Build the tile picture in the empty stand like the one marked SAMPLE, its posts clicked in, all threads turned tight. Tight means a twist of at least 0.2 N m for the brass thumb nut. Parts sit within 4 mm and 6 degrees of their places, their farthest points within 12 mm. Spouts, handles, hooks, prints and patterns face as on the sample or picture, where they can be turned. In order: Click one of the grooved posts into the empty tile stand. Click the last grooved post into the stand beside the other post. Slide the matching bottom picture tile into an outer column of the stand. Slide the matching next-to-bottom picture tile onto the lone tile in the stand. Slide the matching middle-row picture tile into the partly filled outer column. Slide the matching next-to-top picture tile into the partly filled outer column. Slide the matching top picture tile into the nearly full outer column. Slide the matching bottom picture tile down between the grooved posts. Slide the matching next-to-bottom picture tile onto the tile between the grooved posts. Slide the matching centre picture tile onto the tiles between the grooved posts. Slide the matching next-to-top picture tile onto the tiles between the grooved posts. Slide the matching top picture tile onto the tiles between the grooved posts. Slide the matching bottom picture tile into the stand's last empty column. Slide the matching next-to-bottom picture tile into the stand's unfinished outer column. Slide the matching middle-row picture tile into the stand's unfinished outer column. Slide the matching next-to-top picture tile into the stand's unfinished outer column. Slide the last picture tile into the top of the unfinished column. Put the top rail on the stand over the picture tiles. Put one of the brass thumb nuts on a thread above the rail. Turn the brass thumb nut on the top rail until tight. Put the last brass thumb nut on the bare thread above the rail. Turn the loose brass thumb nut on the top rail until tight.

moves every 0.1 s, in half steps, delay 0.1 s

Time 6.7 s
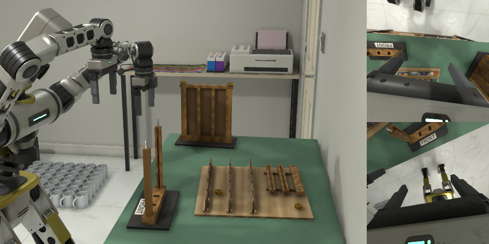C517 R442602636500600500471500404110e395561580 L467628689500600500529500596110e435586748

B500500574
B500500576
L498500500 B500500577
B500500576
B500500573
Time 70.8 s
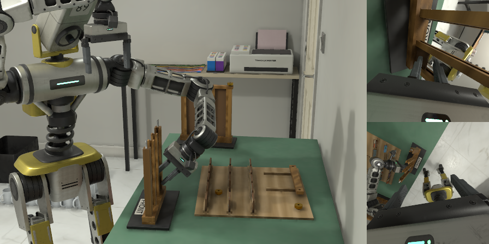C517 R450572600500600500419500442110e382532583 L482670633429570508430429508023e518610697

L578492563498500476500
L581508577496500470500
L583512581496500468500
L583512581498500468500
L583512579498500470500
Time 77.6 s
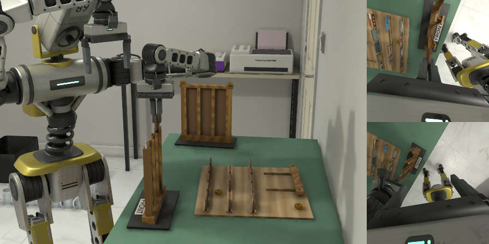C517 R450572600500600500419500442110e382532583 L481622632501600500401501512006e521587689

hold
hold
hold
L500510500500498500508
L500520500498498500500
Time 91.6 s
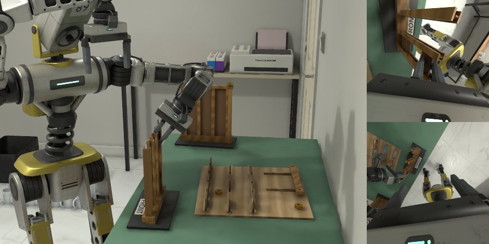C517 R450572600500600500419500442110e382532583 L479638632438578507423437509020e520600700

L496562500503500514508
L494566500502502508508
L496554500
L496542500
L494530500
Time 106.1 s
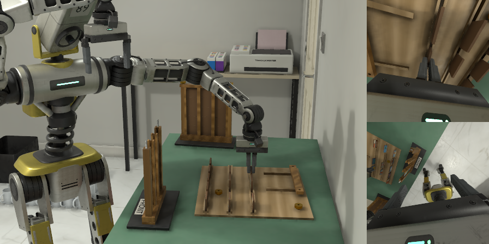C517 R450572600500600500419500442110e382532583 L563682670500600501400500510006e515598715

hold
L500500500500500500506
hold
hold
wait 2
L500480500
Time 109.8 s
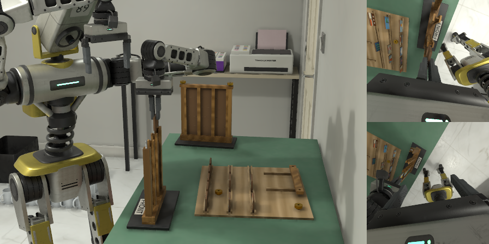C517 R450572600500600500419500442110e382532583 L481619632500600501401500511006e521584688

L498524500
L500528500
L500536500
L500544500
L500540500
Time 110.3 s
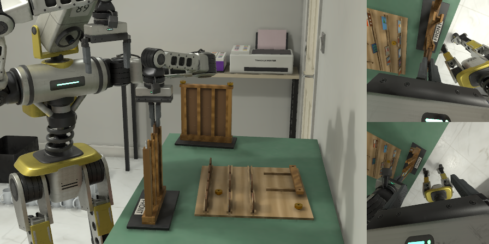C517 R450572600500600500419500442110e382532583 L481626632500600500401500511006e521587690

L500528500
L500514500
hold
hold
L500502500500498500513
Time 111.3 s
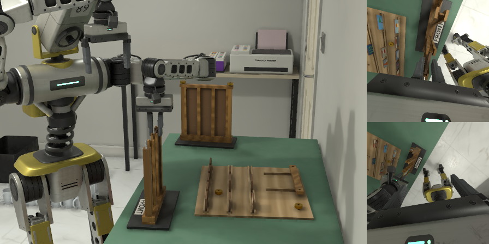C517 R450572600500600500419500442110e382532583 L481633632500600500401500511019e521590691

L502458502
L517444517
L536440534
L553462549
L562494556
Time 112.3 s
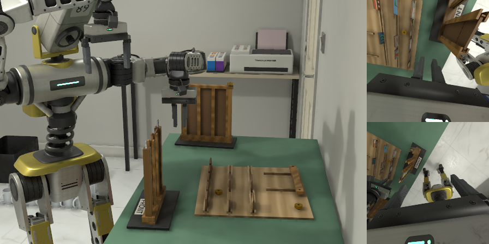C517 R450572600500600500419500442110e382532583 L501633651500600500401500511019e514590719

L551576545
L551576545
L549576545
L549576543
L549576543
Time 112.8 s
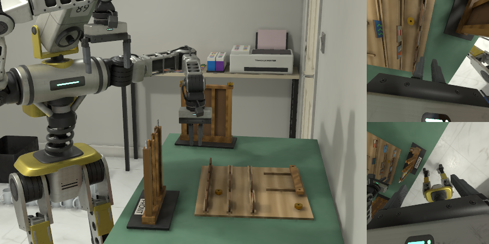C517 R450572600500600500419500442110e382532583 L515654664500600500401500510019e505589734

L545570541500498500500
L540562538
L532548530
L523534521
L511518509
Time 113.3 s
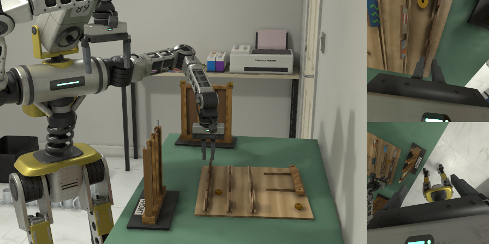C517 R450572600500600500419500442110e382532583 L525671674500600500400500509019e503588736

hold
hold
L500498500
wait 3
L500516498
L498532496
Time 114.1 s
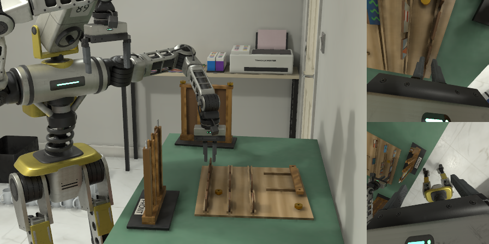C517 R450572600500600500419500442110e382532583 L526672674500600500400500509019e503588736

L498542498
L500544498
L500540500
L500532500
L500518500
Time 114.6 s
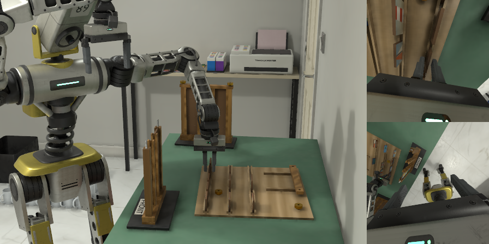C517 R450572600500600500419500442110e382532583 L526683674500600500400500509019e506590732

hold
L500500500502500500500
L500498502502500500496
hold
L500500500500500500496
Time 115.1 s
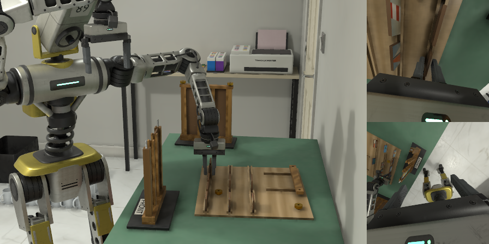C517 R450572600500600500419500442110e382532583 L526685674500600501400500509019e507591731

L500500498500500500496
L500500500500500500497
L500500500498500500497
L500500500
L500500500500500500497
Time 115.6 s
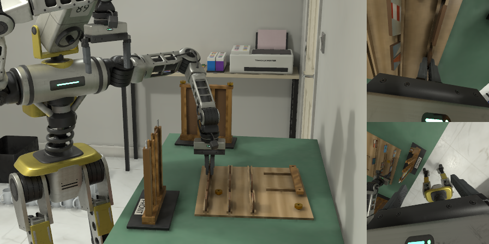C517 R450572600500600500419500442110e382532583 L526685674500600500400500509006e507591731

hold
hold
L500500500500500500506
hold
hold
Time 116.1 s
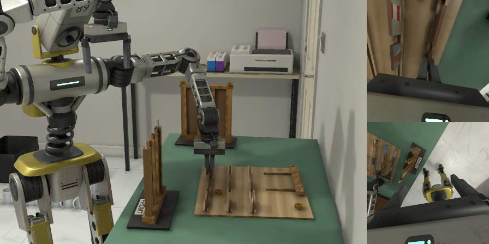C517 R450572600500600500419500442110e382532583 L526685674500600500400500509005e507591731

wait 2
L500478500
L500454500
L496432496
L489418489e481494523
L476414469
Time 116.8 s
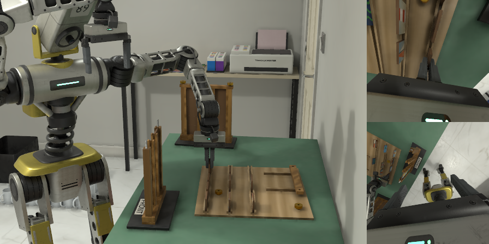C517 R450572600500600500419500442110e382532583 L526676673500600500400500509006e504588734

L461420454
L454424445
L452426443500502500500
L452428443
L452428441
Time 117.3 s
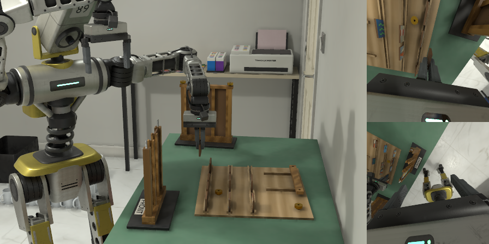C517 R450572600500600500419500442110e382533583 L516654661501600500401501510006e506590732

L452428441e538504439
L452428443e540496431
Re500496496 L452428443e537490424
L452428443
L452428441
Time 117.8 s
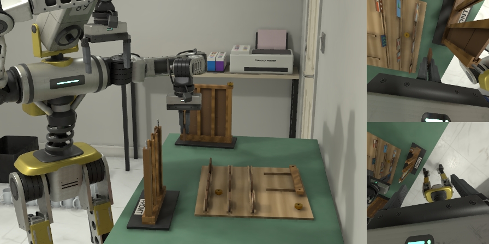C517 R450572600500600500419500442110e382532582 L503634646501600500401501510006e516590716

L450430441
L446444435500502500500
L441462428e508462397
L441490428e498460406
L448512435
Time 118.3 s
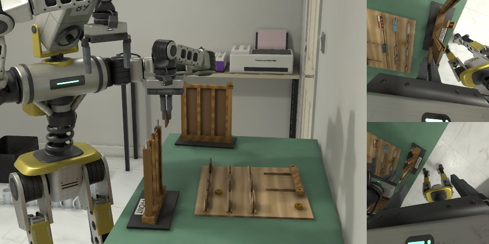C517 R450572600500600500419500442110e382532583 L490618630501600500401501511006e521584688

L461522452
L474522468
L487514485
hold
hold
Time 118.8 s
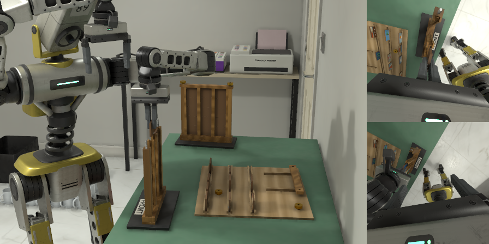C517 R450572600500600500419500442110e382532583 L479622617501600500401501511006e520582673

L500500500
hold
hold
hold
L502510500500500502508
L504520498
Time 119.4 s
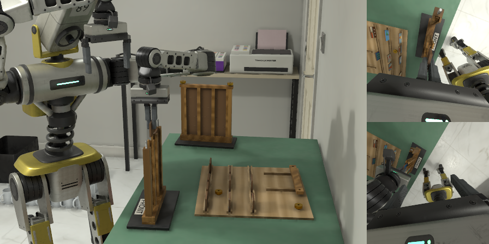C517 R450572600500600500419500442110e382532583 L479622617501600500401501511006e520582674

L502526498
L500530500
L500546500
L500560500500502502500
L498556500501502508500
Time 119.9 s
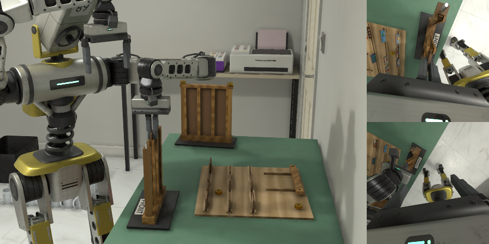C517 R450572600500600500419500442110e382532583 L479632617500600500401500511006e520586674

L496542500501500516500
L496522500502500526500
L494508500504500534508
L494504500504500538508
L494502500505500540508
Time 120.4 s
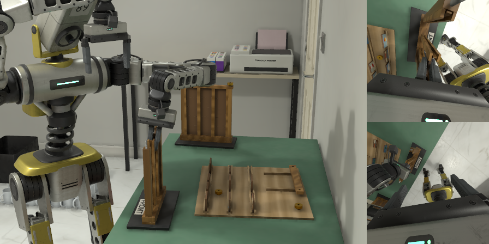C517 R450572600500600500419500442110e382532583 L478639617480598502403480511010e521592679

L494500500505500540508
L496500500505500542508
L496500500505500542508
L496500500505500540508
L496500500505500540508
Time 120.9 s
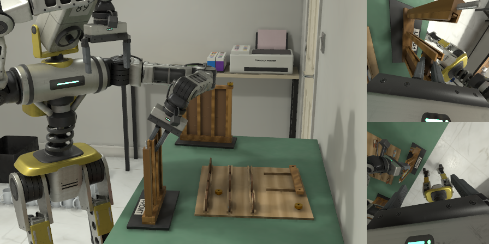C517 R450572600500600500419500442110e382532583 L478638617448585505415448510017e521597684

L498504500504500538508
L498524500504500530508e498516500
L498548500503500520508e498518498
L498564500e496526496
L496570500500502504508
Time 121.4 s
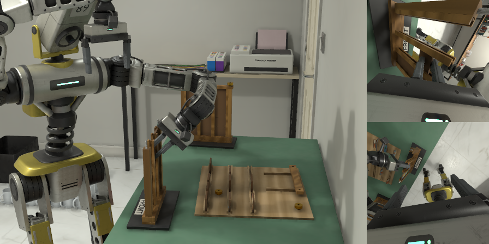C517 R451573600500600500419500442110e382532583 L478644617429570508431428508019e521602684

L496574500
L498576500500500500500
L496576500
L496574500500500500508
L496564500500500500508
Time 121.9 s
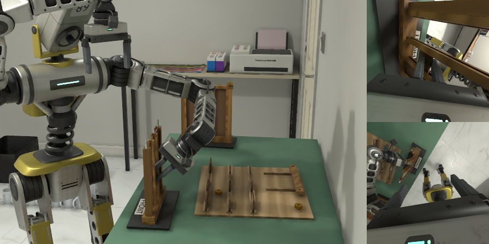C517 R451572600500600500419500442110e382532583 L478664617428569508431428508017e519610683

L496552500500500500497
L496540500
L496528500
L494516500
hold
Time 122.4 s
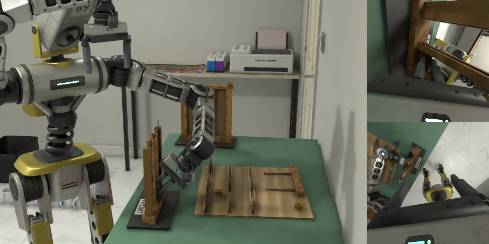C517 R450572600500600500419500442110e382532583 L478675617429569508431428508015e517615681

hold
hold
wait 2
L496508502500500500512
hold
L498500498500500500500
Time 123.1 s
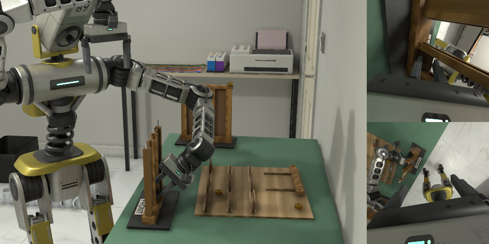C517 R450572600500600500419500442110e382532583 L478676617428569508431428508027e517615681

hold
L506486498
L512468497
L532454498500500496496
L560452496499500490500
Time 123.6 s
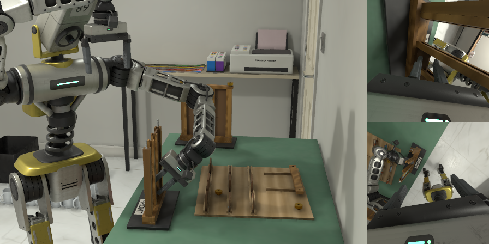C517 R450572600500600500419500442110e382532583 L479672617429569508431428508027e517614681

L588468496499500480496
L606492497496500470500
L616510497496500464500
L620514496498498464500
L620514496498498462500
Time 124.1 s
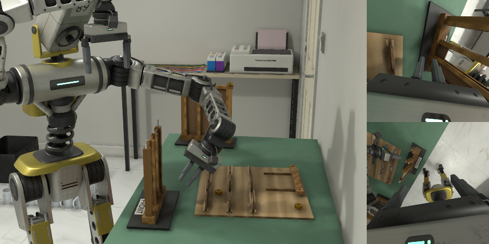C517 R450572600500600500419500442110e382532583 L503667616444583506418444509019e519607682

L620514496496500462500e503478488
L620514496496500462500
L620514498495500460500
L618512499496500462500
L612510497496500464500
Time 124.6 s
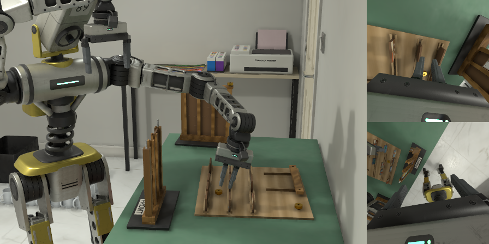C517 R450572600500600500419500442110e382532583 L539671615479598502403479510019e520603678

L594510496498498470500
L570508498498498476500
L542504497499500484500
L518502499
hold
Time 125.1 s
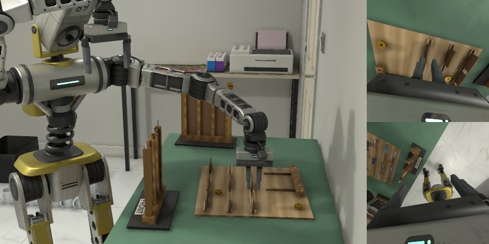C517 R450572600500600500419500442110e382532583 L558672615500600501400500509019e519602674

hold
hold
L500500500
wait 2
L498516498498500502500
L498532498
L500544498
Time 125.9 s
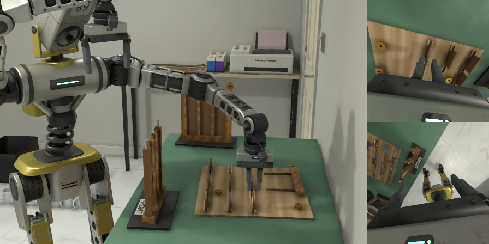C517 R450572600500600500419500442110e382532583 L558675615500600500400500509019e519603673

L500546498
L500540500
L500532500
L500518500
hold
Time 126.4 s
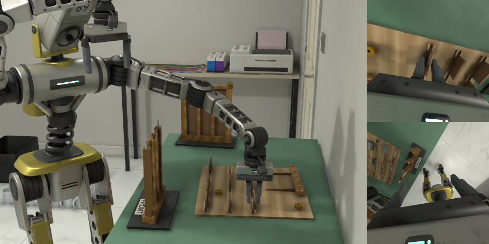C517 R450572600500600500419500442110e382532583 L558685614500600500400500509019e517608670

hold
L500500500500500500496
hold
L500500500500500500496
hold
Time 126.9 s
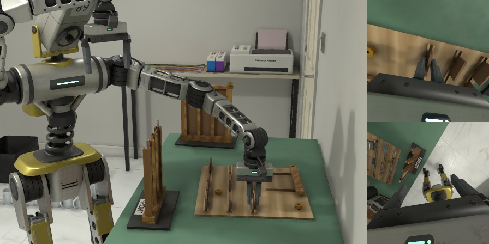C517 R450572600500600500419500442110e382532583 L558685614500600500400500509015e517609670

L500500500500500500497
hold
L500500500500500500497
hold
hold
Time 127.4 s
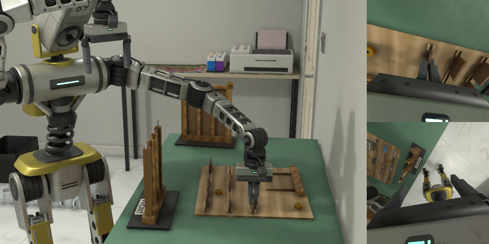C517 R450572600500600500419500442110e382532583 L558685614500600500400500509005e517609670

L500500500500500500506
hold
hold
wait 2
L500478500
L500454500
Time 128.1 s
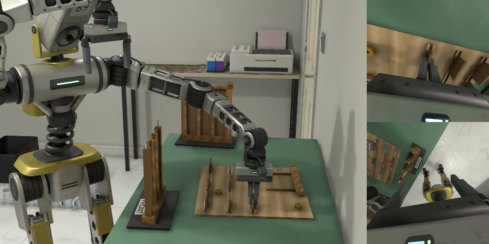C517 R450572600500600500419500442110e382532583 L558685614500600500400500509006e517609670

L494432500
L484420501
L458420503
L434428502
L422434503
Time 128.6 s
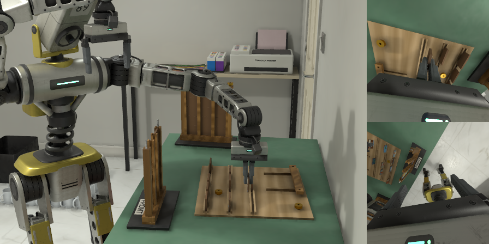C517 R450572600500600500419500442110e382532582 L552666614500600500400500509006e520600677

L418436503
L416438503
L416438503500502500500
L416438501
L416438501
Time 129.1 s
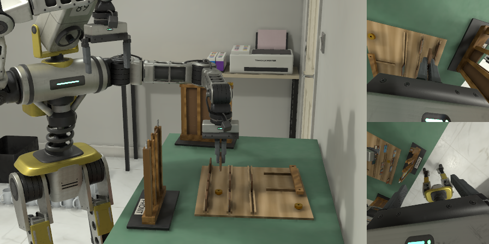C517 R450572600500600500419500442110e382532582 L530648615501600499401501510006e521594687

L416438501502500502500e502476496
L418438501e499474492
L416438501e499472484
L416440503
L412446502
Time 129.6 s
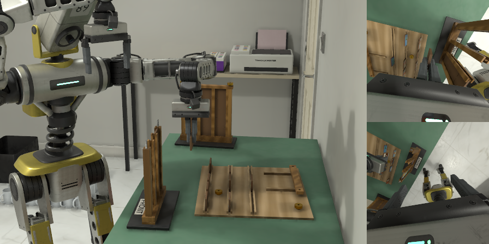C517 R450573600500600500419500442110e382532583 L507631616501600500401501510006e521588686

L408456502
L410470502
L416482503
L434492502500502502500
L454496501500502500500
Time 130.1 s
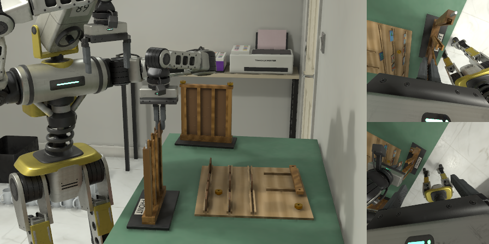C517 R450572600500600500419500442110e382532583 L485622617501600500401501510006e520583677

L476500500
hold
hold
hold
hold
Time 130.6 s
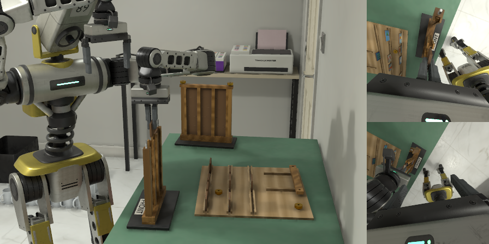C517 R450572600500600500419500442110e382532583 L479622617501600500401501511006e520582674

L502510500500500502508
L502520500
L500524500
L500530500
L500544500498500500500
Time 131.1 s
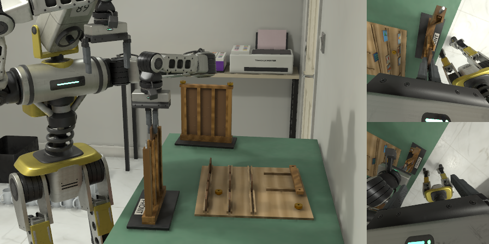C517 R450572600500600500419500442110e382532583 L479626617500600500401500511006e520584674

L500558500498500502500
L498556500501500508500
L498546500503500514500
L498526500501500522500
L496508500502500532508
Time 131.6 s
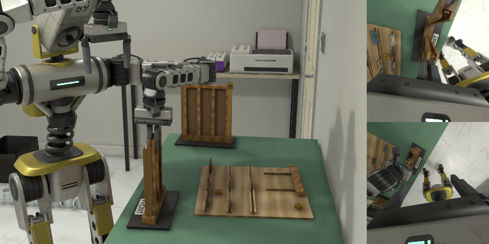C517 R450572600500600500419500442110e382532583 L479639617493600500401493511007e521590677

L496502500504500538508
L496500500504500538508
L496500500504500538508
L496498500505500540508
L496498500505500540508
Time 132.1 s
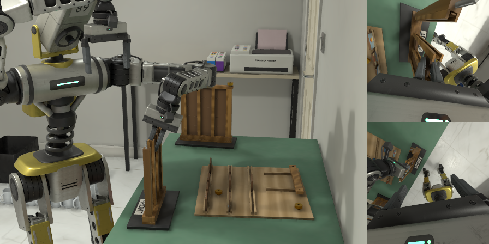C517 R450572600500600500419500442110e382532583 L478639617462593504408462510014e521595682

L496498500505500540508e499514508
L498498500504500538508
L498500500504500538508
L498514500504500532508
L498534500504500524508
